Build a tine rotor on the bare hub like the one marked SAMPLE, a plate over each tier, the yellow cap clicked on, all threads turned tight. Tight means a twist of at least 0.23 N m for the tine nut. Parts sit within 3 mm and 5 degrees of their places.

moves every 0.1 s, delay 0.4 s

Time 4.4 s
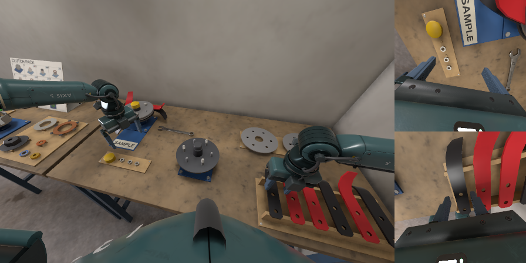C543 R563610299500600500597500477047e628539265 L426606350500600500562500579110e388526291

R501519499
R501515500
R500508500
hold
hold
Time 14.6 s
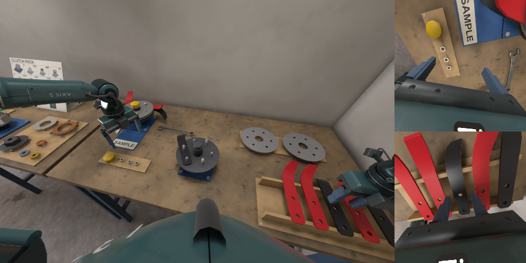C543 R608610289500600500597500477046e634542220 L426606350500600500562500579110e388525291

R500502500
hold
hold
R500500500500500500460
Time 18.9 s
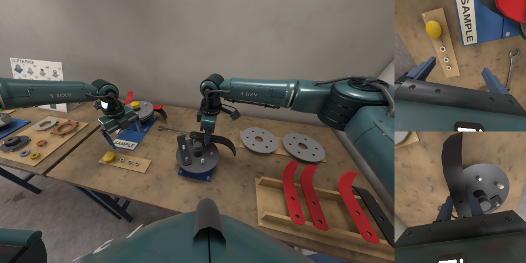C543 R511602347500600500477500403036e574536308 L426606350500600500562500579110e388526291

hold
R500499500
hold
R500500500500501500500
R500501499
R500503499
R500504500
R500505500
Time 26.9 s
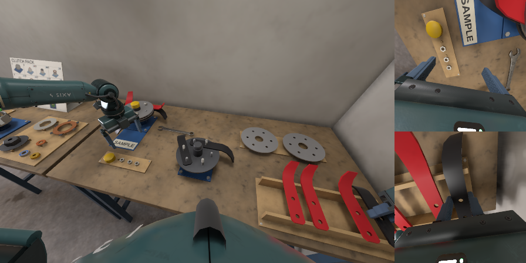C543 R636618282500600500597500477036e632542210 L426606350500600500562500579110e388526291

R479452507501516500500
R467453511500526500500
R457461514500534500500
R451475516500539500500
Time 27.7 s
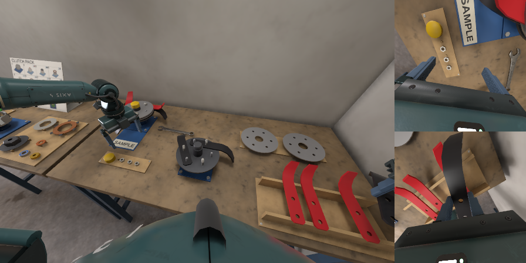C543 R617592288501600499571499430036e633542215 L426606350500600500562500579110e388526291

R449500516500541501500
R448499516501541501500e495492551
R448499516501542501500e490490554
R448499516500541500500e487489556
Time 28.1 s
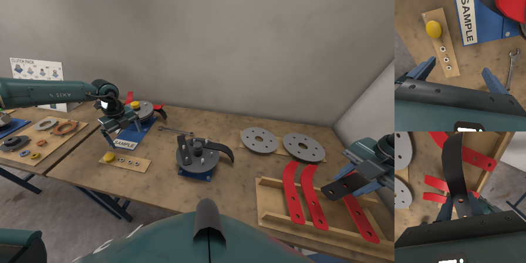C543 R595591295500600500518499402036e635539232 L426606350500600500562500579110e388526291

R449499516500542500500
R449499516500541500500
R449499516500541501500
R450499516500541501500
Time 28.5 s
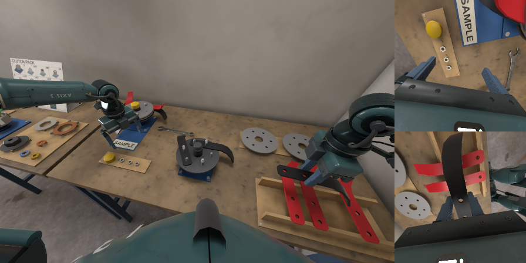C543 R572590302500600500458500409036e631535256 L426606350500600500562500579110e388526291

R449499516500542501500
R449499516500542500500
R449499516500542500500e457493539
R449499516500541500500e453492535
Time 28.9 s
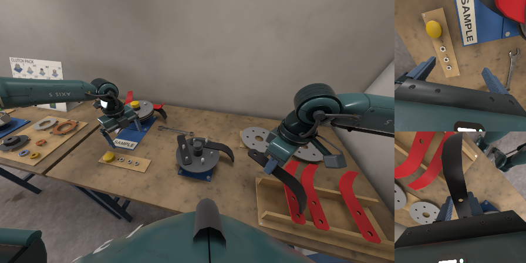C543 R550590308500600500413500451036e619532279 L426605350500600500562500579110e388525291

R449500516499541501500e452495530
R449501516499541501500
R454508514500537500500
R464519512500530500500
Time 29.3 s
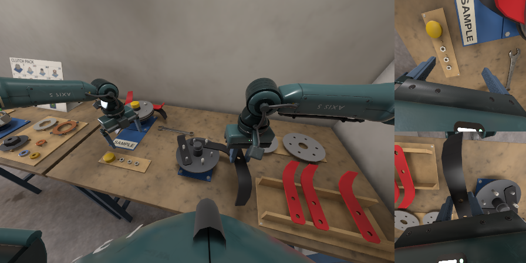C543 R527591315501600500401501511036e600530296 L426606350500600500562500579110e388526291

R475523508500521501500
R488519504500511501500
R497512502
R500506501500502500500
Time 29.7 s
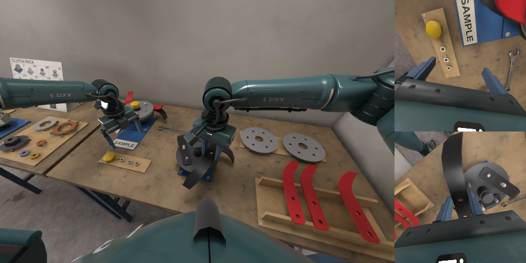C543 R508595321501600500421501561036e580531306 L426606350500600500562500579110e388526291

R500503501500501500500
hold
hold
hold
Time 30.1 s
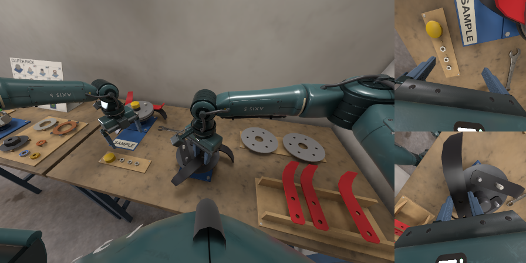C543 R504602323500600500427500569036e577535307 L426606350500600500562500579110e388526291

hold
hold
R501499499
hold
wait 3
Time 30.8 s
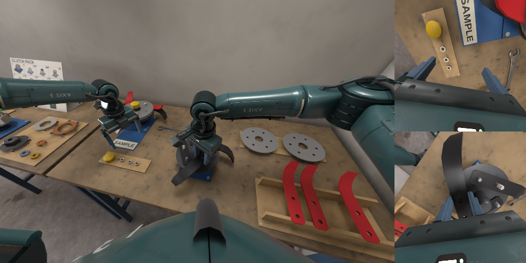C543 R504602323500600500428500569036e577535307 L426606350500600500562500579110e388526291

R500500500
R500502500
R500504500
R499505500
R499504500
R500504500
R500504500
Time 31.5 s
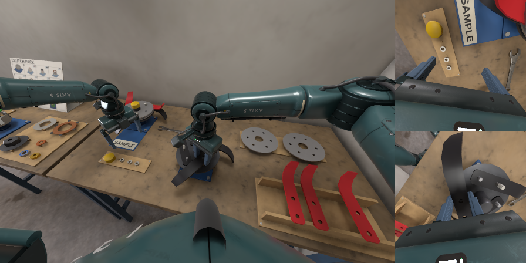C543 R505603323500600500428500569036e577536307 L426606350500600500562500579110e388526291

R500504500
R500504500
R500505500
R500505499
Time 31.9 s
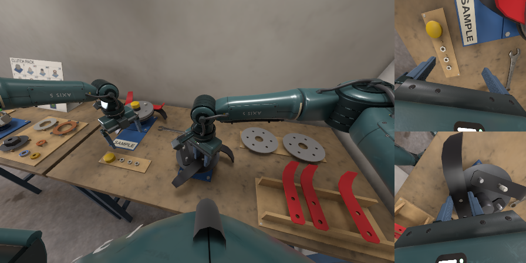C543 R504605323500600500428500569036e576537307 L426606350500600500562500579110e388526291

R500504499
R500504500
R500504500
R500504500
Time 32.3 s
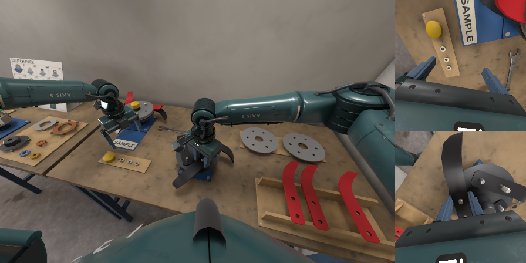C543 R505608323500600500428500569036e576538307 L426606350500600500562500579110e388526291

R500504500
R500505500
hold
R500501499
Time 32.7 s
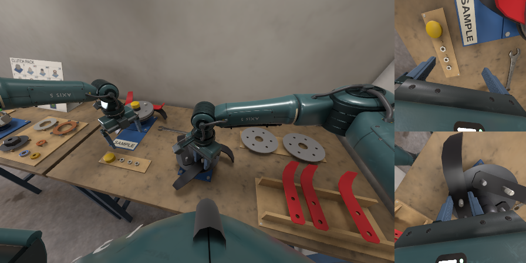C543 R505610323500600500427500569036e576539307 L426606350500600500562500579110e388526291

hold
hold
R500501500500500500510 L500500500500500500488
hold
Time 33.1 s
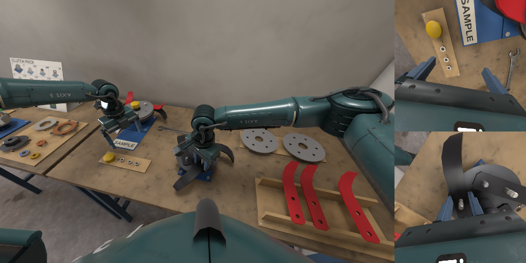C543 R505612323500600500428500569036e576540307 L426606350500600500562500579110e388526291

hold
hold
R500497500 L502500501
R500491500 L505500502500499499500
R500479500 L507500503499499499500
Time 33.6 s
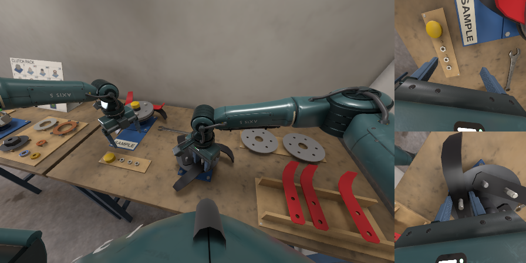C543 R504612323501600500427500569046e576540307 L426606350500600500562500579098e388526291

R500466500 L507500504499499499500
R501460501500499500500 L510500505499498498500
R501461503500496500500 L516500508498497497500
R503470506501490499500 L521500510498497496500
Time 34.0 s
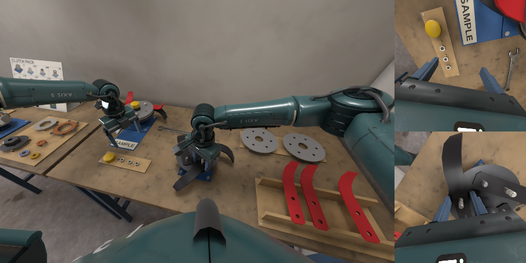C543 R505609323500600500428500569046e576538307 L427606351501600500561500579098e389526292

R506482511503483498500 L523500511497497496500
R508492516504476497500 L523500511497496496500
R509498519505471497500 L525501512498496496500
R510500520506469498500 L527501513498496496500
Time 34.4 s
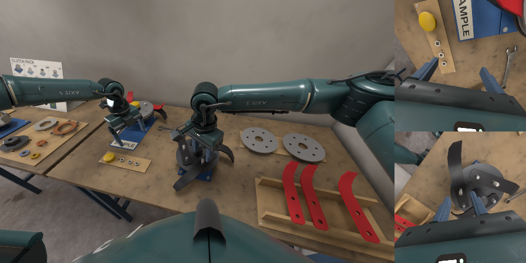C543 R505593323500600501424500566046e578530306 L433606354504600497559500581098e394527297

R510500521506468499500 L528501513497495495500
R510501521506468499500e509499497 L527501513497495495500
R509501520506468499500 L527502513498496495500
R508502520506468501500 L527503514498496495500
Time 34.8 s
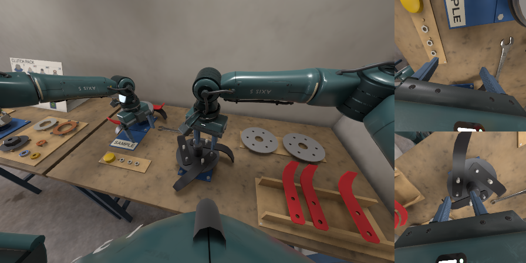C543 R508589330503600507406500533046e579529306 L443606359510599493554500584098e402529303

R508506520506468502500 L527502514498496495500
R508509520506468502500 L527503513498496495500
R508512520506468502500 L524502512498496495500
R508513519505467503500 L522502511498496496500
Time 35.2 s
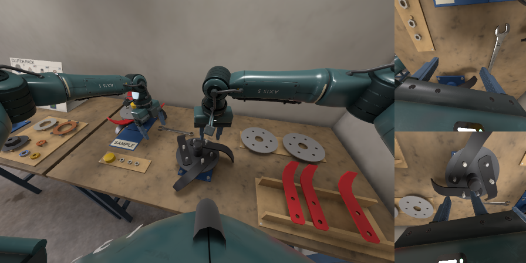C543 R512590339498599516401500485046e585530304 L455607365518598490548500588098e411533309

R507514518505467504500 L522502510498496496500
R507514517504469504500 L519502509499497497500
R507511516504472504500 L513502506499498498500
R505507512503478503500 L508501504500499498500
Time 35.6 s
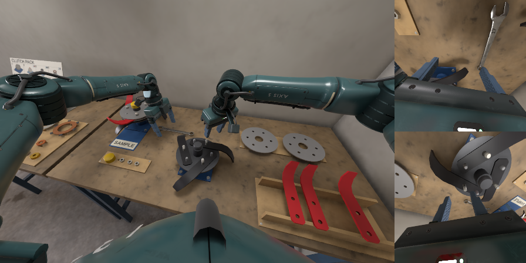C543 R516594348485597520419500441046e591536302 L466608370526596488542500591098e421538313

R503505508502485502500 L506501504500499498500
R501503504501492501500 L505500503
R501501502500497501500 L503500501
R500500500500499500500
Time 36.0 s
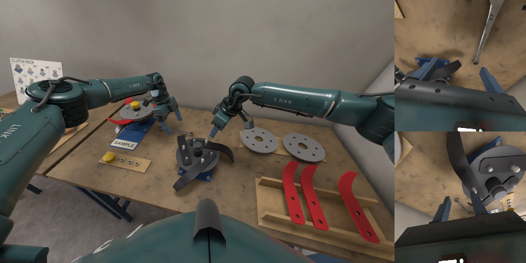C543 R519600355471595515452500412046e593542300 L473609374530594487539501592098e428541314

hold
hold
hold
B500500499
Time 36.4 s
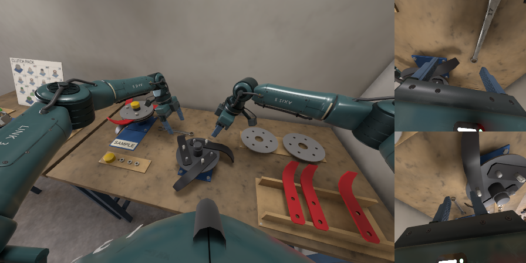C543 R519601357468594513462500407046e593543301 L475609375532594487538500592098e429541314

B502498491
B507494478
B513490462
B518486448
B521483437
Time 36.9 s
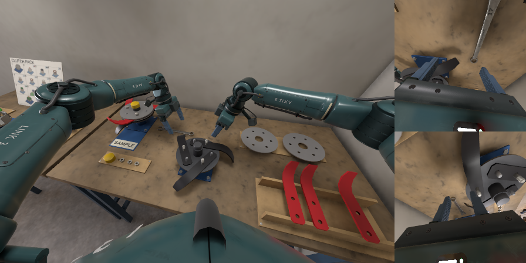C543 R519601357468594513462500407046e594543300 L475609375532594487538500592098e430541315

R501500500 B522481432
B522481431
B522482432
B520484439
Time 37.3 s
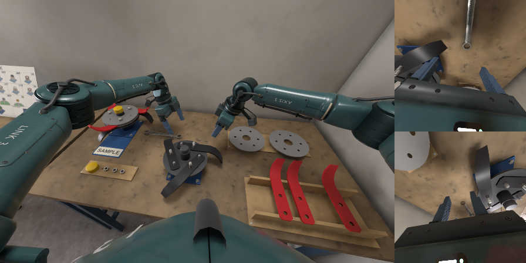C543 R520601357469594513462500407046e597543299 L475609375532594487538500592098e433541318

B517487450
B512490463
B507495479
hold
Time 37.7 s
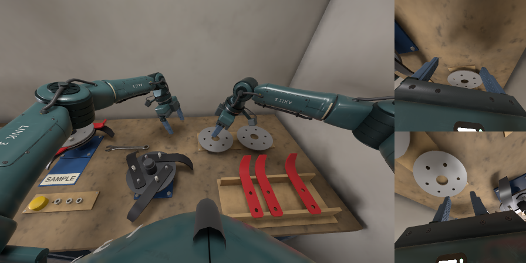C543 R519601357468594513462500407046e596543299 L475609375531594487538500592098e432541317

hold
hold
hold
hold
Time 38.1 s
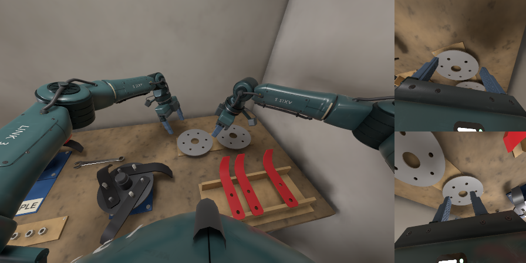C543 R519601357468594513462500407046e593543300 L475609375531594487538500592098e429541314

hold
hold
R501512499 L502503498
R502524498500501500500 L503507496
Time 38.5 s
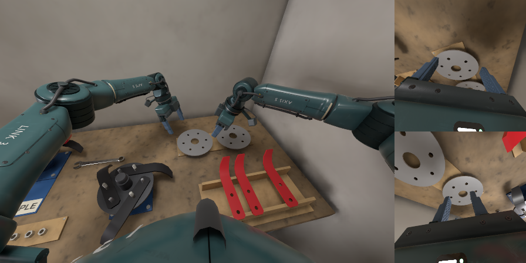C543 R519601357468594513462500407046e593543301 L475609375531594487538500592098e429541315

R502529498 L502512497
R500528499 L501515499
R500529500 L500519500
R500528500 L500523500
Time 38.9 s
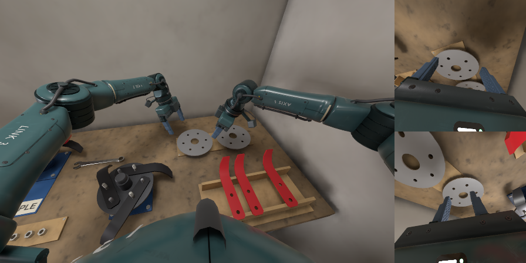C543 R520606356469594513462500408046e594546300 L476610374532594487538500592098e429542314

R500528500 L500524500
R499527500 L501523500
R499522500 L500519500
R500515501 L500514500
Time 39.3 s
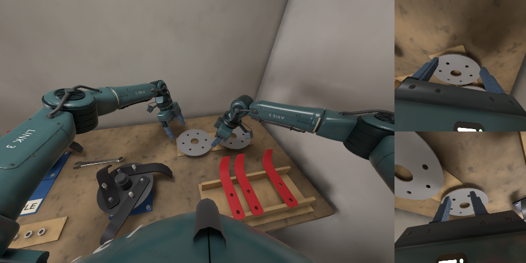C543 R520618356469594513462500408046e593552300 L476618374532594487538500593098e431547314

R498508501 L502508499
R495502502 L505502498
R494500502 L507500497
R494499502 L506500497
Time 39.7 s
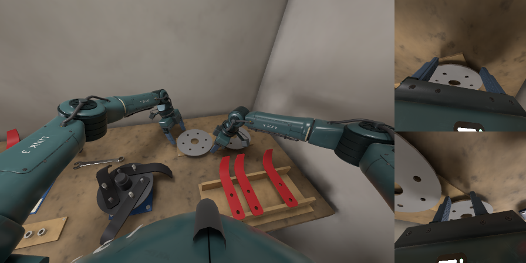C543 R520628356469594513462500408046e591557300 L476627374532594487538500592098e434552314

R495499502 L506500498
hold
hold
R494493501 L505495497
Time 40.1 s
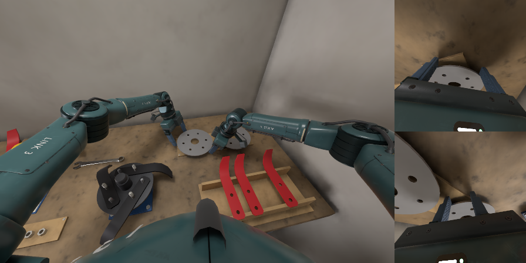C543 R519629357469594513461500408046e589557301 L477627373531594488538500593098e434552314

R492487499 L504488495
R486476493 L498477489
R480467485 L492469481
R472461476501500502500 L484464473
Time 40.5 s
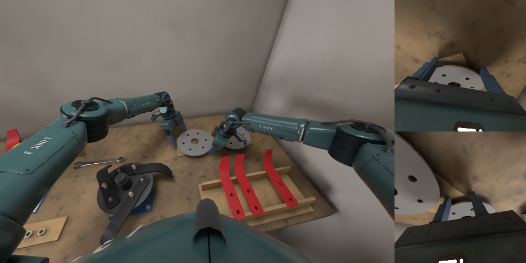C543 R518628357470595513462500408046e588557301 L477627373530594488538500593098e433551314

R466459470 L478461467
R463459466e493477506 L474460464e450470478
R462460465 L473461463e454472474
R463462464 L473463462e457477471
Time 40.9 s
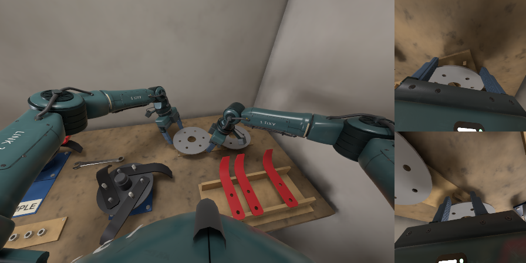C543 R512617350470595513461500408046e590551301 L471616366530595488538500593098e418542311

R463467464 L474467462
R463475465 L473476463
R463484465 L473485463
R463491465 L473492463498500498500
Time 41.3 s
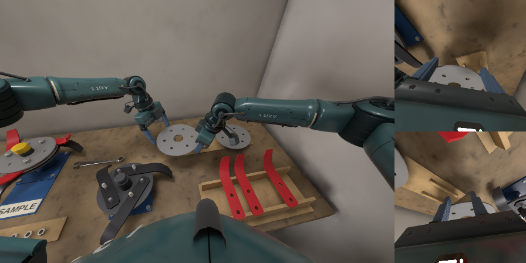C543 R499602335470595513461500408046e586542304 L458600351530595488538499592098e398530300

R463495464 L472496462
R463497464 L472498462
R463497464500499502500 L472498463
R464497465 L473497464
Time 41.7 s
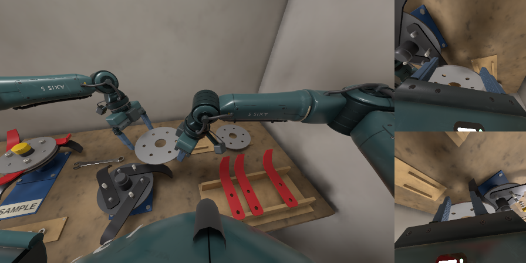C543 R485595320470595513460501408046e576538307 L444594336530595488538500592098e383528285

R466498467 L475498466
R471501472 L479502471
R477505479 L485506477499500499500
R486506488 L494507487
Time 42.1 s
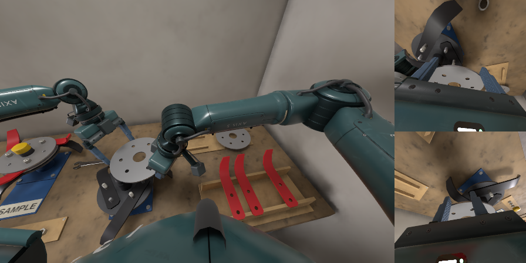C543 R471595305471595513460500408046e561538309 L431594321530594487539500592098e372533267

R492505496 L500506494
R495502499 L503503497
hold
hold
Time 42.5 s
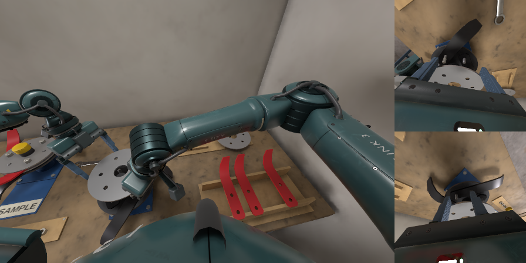C543 R463598296471595513460500408046e551539309 L423596312530594487539500592098e368537256

R495500499 L503501496
R494503497501498502500 L502504494500499498500
R494504498 L502505494
R495504499 L503505497500499499500
R496506501 L504507498
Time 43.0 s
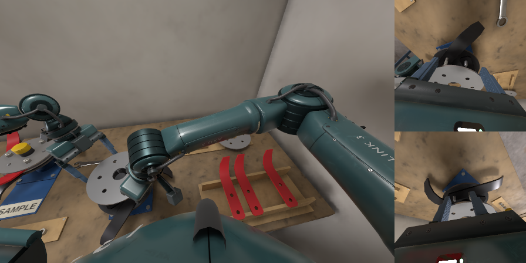C543 R462599295470595513460500408046e550540309 L422597311530595487539500592098e367537255

R496508501 L504509499
R496505501 L504506499
R496500500501499502500
hold
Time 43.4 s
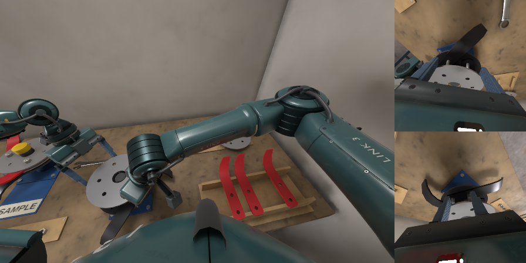C543 R462602294470595513461500408046e550541309 L422600310530595488538500593098e367538253

hold
hold
R496498501
R496499501 L505500499
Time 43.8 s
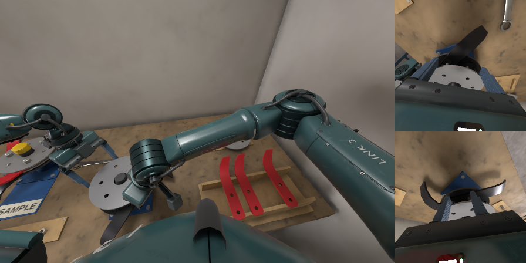C543 R462604294470594513461500408046e550543309 L422603310530595488538500593098e367538254

R496501501 L505502499
R496502501 L505503498
R496503500 L504504498
R496503500 L504504498
R496503501 L505504499
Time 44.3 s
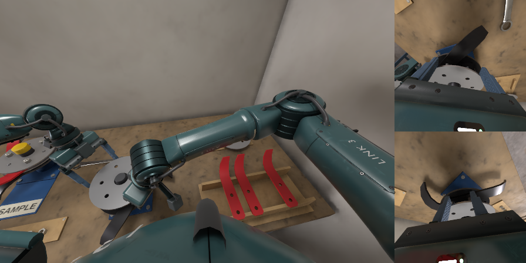C543 R462605295470595513461500408046e550543309 L422603310530595488538500593098e367538254

R496503501501499502500 L505504499
R496503501 L504504499
R496503500 L504504498
R496503500 L505504498
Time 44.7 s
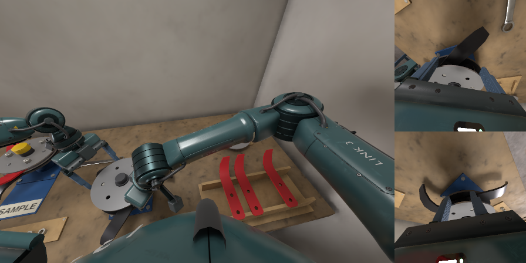C543 R462608295470594513461501408046e550544309 L422606310530595488538500593098e367539254

R496503501 L505504498
R496502501e499499500 L504504499
R495502501 L504504499
R496503501 L504505498
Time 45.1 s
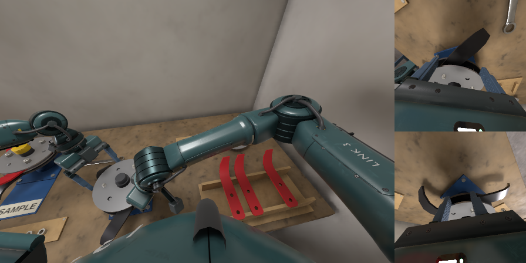C543 R462610295470594514461501408046e550546309 L422608310530595488538500593098e367539255

R496503500 L505504498
hold
hold
L504499499
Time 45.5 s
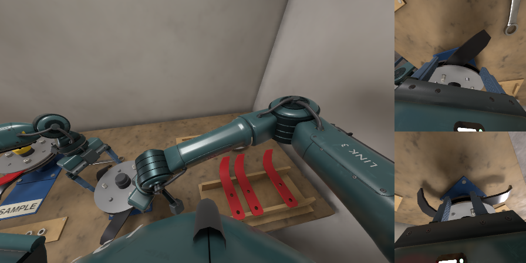C543 R462613295470594513461501408046e549546309 L422611310530595488538500593098e368539255

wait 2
R499498500 L501498500
R502497499 L498497501
R503492499 L496492502
R505487498 L495487502
R505486498 L496486501
